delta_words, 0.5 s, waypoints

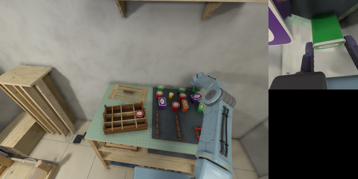R 555 668 720, 42 85 31, -59 -1 81, 52. Camera 739, 0 68 73, 100 0 0

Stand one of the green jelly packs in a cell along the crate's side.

R left 25 up 84 near 11 cw 4 close 4
